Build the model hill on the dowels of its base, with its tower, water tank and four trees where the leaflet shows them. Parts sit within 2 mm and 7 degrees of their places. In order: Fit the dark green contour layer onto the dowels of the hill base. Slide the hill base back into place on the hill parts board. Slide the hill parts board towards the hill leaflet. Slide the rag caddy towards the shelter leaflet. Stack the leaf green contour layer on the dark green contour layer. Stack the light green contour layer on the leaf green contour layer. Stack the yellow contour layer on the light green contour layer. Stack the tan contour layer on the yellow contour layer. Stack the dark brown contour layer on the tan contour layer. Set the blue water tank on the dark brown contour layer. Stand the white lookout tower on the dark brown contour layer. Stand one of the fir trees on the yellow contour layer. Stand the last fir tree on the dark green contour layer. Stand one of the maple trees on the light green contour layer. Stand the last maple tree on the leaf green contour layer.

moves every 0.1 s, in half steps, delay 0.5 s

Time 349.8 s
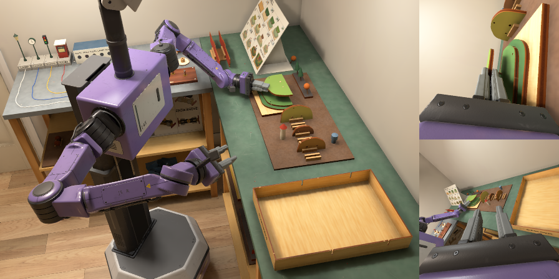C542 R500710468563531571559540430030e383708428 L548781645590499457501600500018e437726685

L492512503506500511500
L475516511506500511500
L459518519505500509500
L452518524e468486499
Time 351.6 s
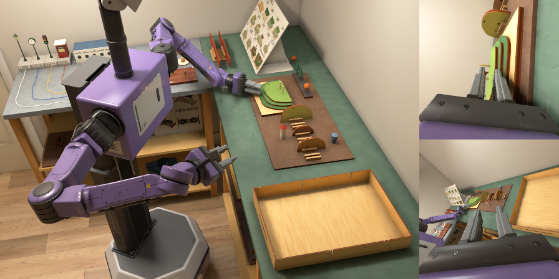C542 R500710468563531571559540430030e383708428 L540785650590507457494600503019e431723685

L535472476468470523500e457570478
L535474472468474523500e486550487
L537478466466474522500
L543480462466474522500
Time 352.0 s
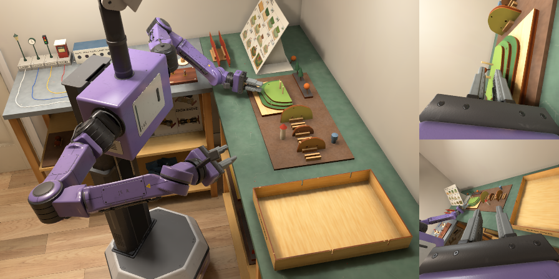C542 R500710468563531571559540430030e383708428 L542781649594510467486598489019e426723684

L550486461467470525505
L553490460466468526500
L552492458465466528500
L549492454465466528500
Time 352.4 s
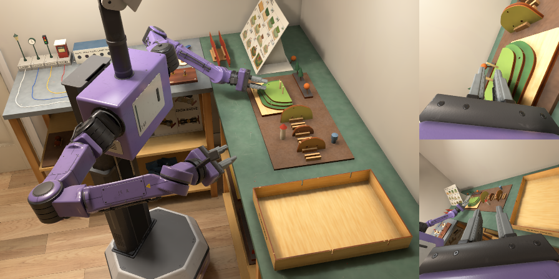C542 R500710468563531571559540430030e383708428 L547776646597516480478593471019e423731682

L544490452465466528500
L539490452465466528500
L536490450464468527500
L531490450464468527500
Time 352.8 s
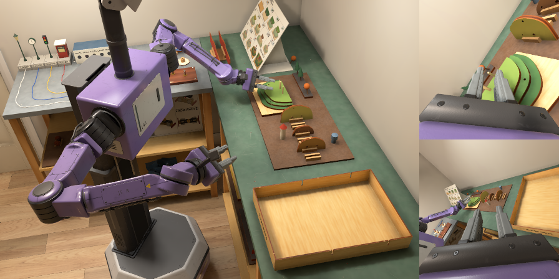C542 R500710468563531571559540430030e383708428 L555773640596525491473583451024e438723686

L527488449464468526500
L522488446466468526500
L518488446466466526500
L514488445466466526500
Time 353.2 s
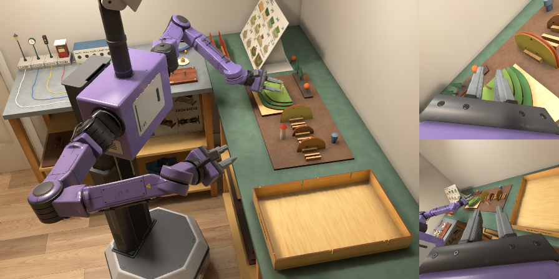C542 R500710468563531571559540430030e383708428 L562772633592538501473569433024e453721685

L509488445464466526500
L508490444464468526500
L507492446464468526500
L507494446466468526500
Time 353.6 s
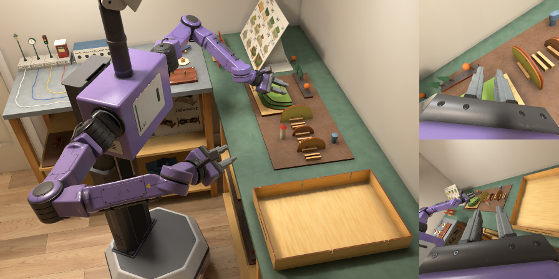C542 R500710468563531571559540430030e383708428 L566770625586551508477551417024e465720682

L508498449467468525500
L511504452467468525500
L513512457467468525500
L517520466467470525500
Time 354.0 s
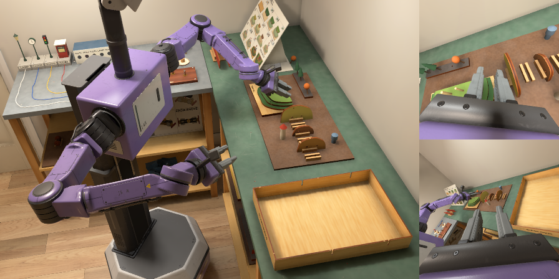C542 R500710468563531571559540430030e383708428 L567769617576564512487533406024e476717677

L518526475470472522500
L517528486476478515500
L514524493484484510500
L510516498
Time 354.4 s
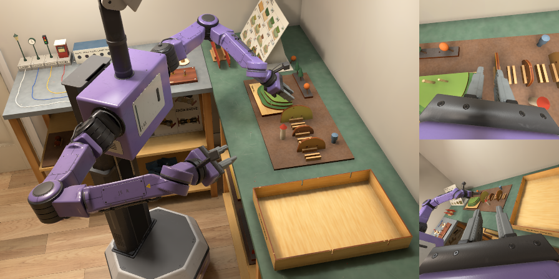C542 R500710468563531571559540430030e383708428 L568769610565575511500515401024e485715671

L505508498495496502500
hold
L500500500
hold
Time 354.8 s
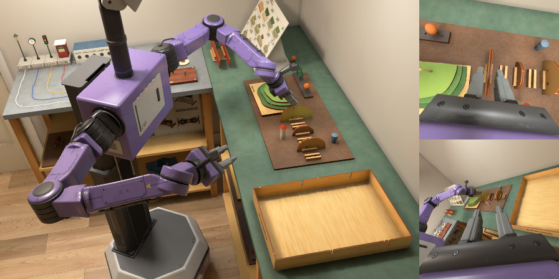C542 R500710468563531571559540430030e383708428 L571773607556582509512502401024e489714668

hold
L510514502
L518528504
L524538504
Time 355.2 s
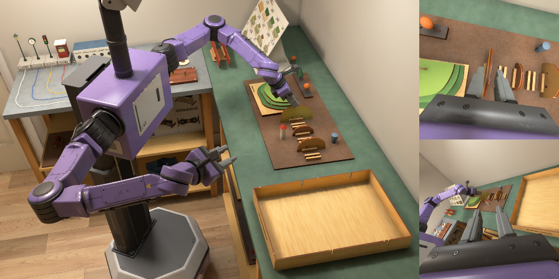C542 R500710468563531571559540430030e383708428 L572774607555583508514500401024e490714667

L524536506
L516526503
hold
hold
L500502500500500500476
